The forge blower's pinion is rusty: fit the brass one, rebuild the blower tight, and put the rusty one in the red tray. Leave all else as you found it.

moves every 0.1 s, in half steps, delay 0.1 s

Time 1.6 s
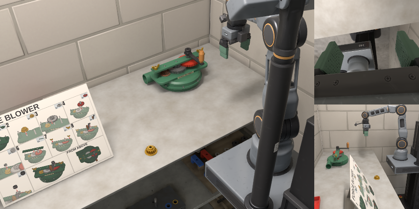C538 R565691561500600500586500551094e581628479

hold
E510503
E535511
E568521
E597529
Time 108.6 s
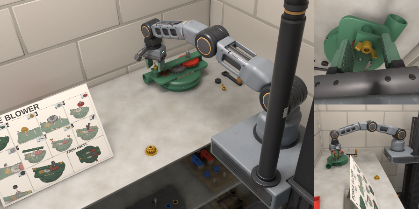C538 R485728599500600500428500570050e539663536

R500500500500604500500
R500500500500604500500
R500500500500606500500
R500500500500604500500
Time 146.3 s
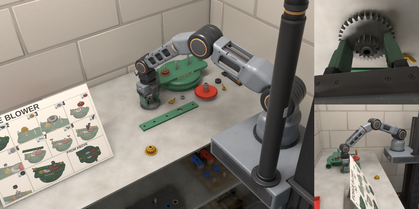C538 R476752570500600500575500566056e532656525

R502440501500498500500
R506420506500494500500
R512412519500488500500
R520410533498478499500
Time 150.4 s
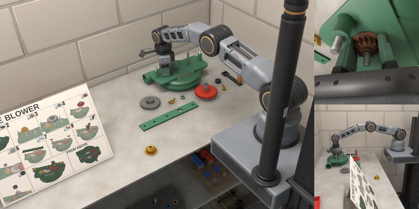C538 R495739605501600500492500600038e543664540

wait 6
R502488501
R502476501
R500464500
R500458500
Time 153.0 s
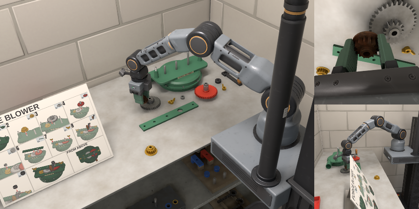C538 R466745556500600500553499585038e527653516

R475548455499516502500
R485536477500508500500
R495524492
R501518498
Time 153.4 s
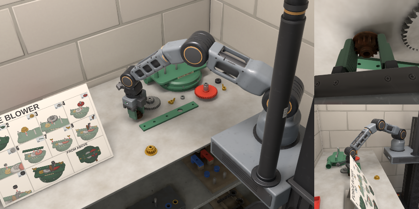C538 R462755548501600500561500579038e524658514

R500508500
hold
hold
R500498500500502500500
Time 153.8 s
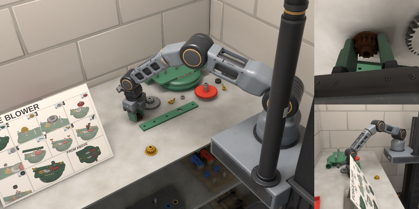C538 R462757548500600500561500579038e524659514

hold
hold
R502500501500500500518
hold
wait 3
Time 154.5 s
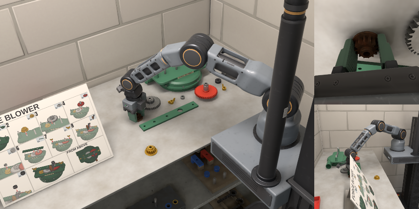C538 R462757548500600500562500579041e524659514

hold
hold
hold
R500496500
R500478500
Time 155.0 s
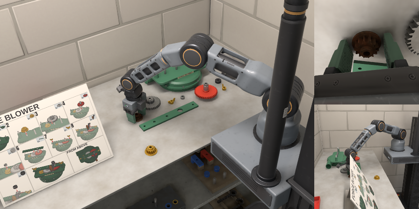C538 R462756548500600500562500579056e524659514

R500458496
R506456482
R514468462
R523476434
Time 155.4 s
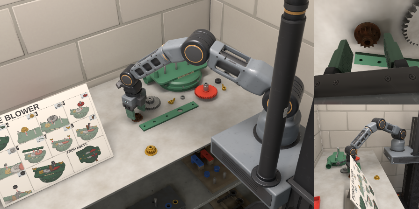C538 R463749545500600500562500579056e526651512

R529480412500502500500
R533484401500504500500
R535488398
R535492398498502499500
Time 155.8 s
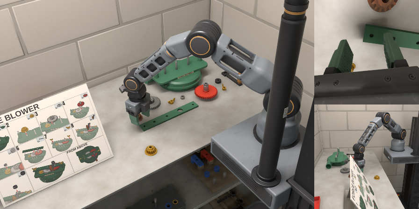C538 R469745526500600501563500578056e530639501

R535494395498504499500
R534498397
R532502403500502500500
R527506423500502500500
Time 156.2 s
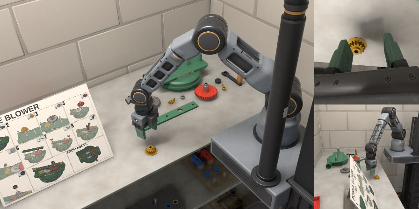C538 R476744504500600500565500576056e533631491

R520510447
R509508473
hold
hold
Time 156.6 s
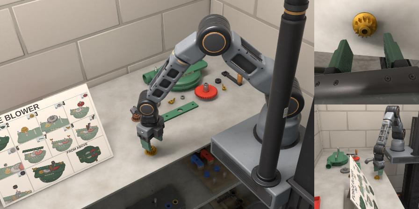C538 R480746495500600501565499576056e533630487

hold
hold
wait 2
R500502500
hold
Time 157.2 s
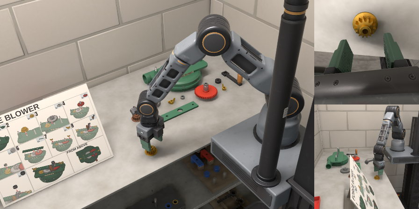C538 R480746495500600500565500576056e533631487

R500500500
hold
R499502502
R493514508500502500500
R486528512
R487538511
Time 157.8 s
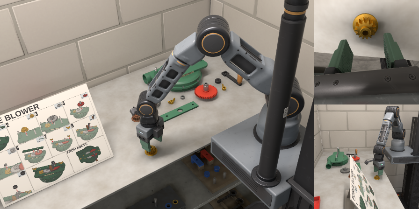C538 R479748496500600500566500575056e531633488

R494538506
R499532502
R502524501
R500512500
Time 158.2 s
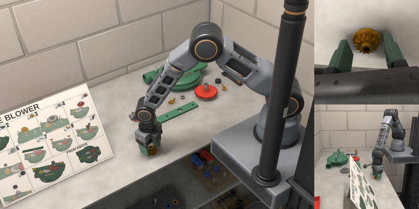C538 R477755497500600500566500575056e527638489

R500504500
hold
R500500500500500500460
R500500500500500500460
R500500500500500500460
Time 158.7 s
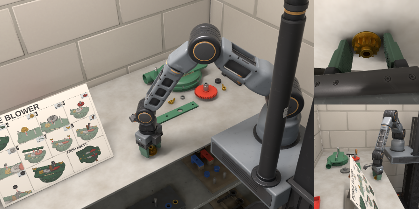C538 R477756497500600500566500575056e527638489

hold
R500498500500500500460
R500498500500500500460
R500498500499500502490
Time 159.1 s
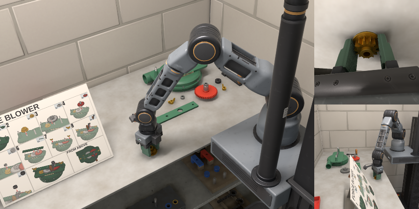C538 R477756497500600500566500575038e527638489

R502500501499500502490
R502500501500500500490
hold
hold
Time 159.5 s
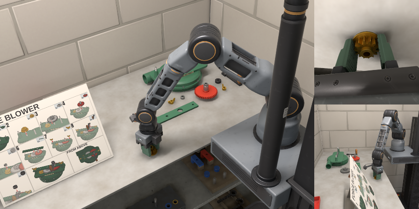C538 R477756497500600500566500575038e527638489

hold
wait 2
R500486504500502500500
R502472513500506500500
R507464539500514500500
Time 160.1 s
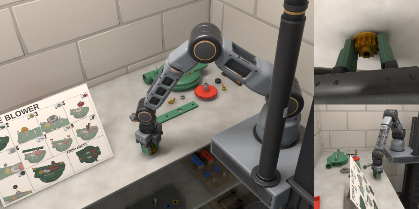C538 R477754498500600500567500574038e528636489

R511462564500524500500
R513460584498532499500
R515460593500536500500
R516462598500536500500
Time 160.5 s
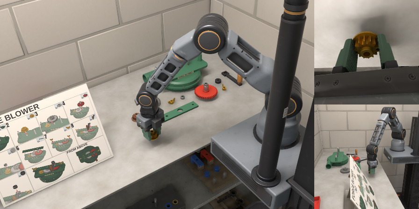C538 R480746514500600500582500558038e534632497

R516464598500536500500
R516466598500538500500
R516466598503538499500
R515466600503538499500
